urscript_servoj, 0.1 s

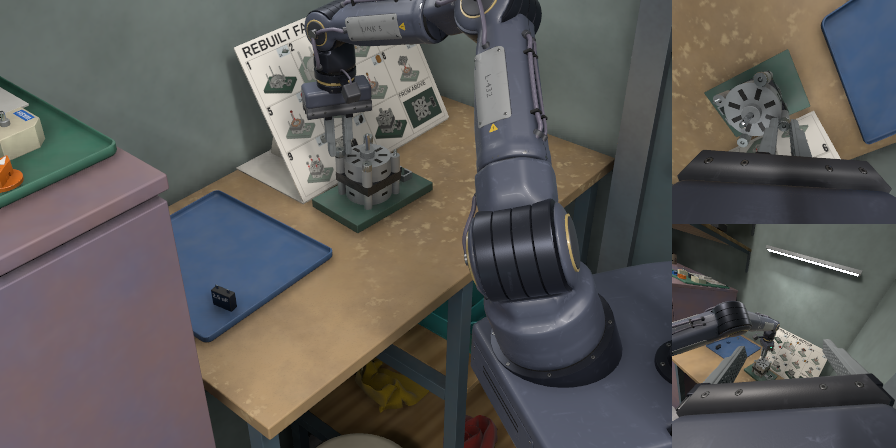R joints 11 -26 5 119 71 62 62, 349 -121 489, 55 83 -7, 78 -48 39, 110. L joints -26 64 -74 68 44 74 143, 584 295 114, 0 0 -100, 4 100 0, 16. Torso joints 570. Base. Camera -668 588 857, 80 -18 -58, -25 -97 -5
servoj([0.1870, -0.4508, 0.0811, 2.0833, 1.2312, 1.0743, 1.0894]) # right
rq_move(0) # right
servoj([-0.4523, 1.1225, -1.2866, 1.1860, 0.7644, 1.2944, 2.5034]) # left
rq_move(218) # left
set_torso([0.570])
set_base([0.000, 0.000, 0.0000])

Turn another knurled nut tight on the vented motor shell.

servoj([-0.4509, 1.1209, -1.2827, 1.1837, 0.7596, 1.2948, 2.4891]) # left
rq_move(228) # left
set_base([0.000, 0.000, 0.0003])
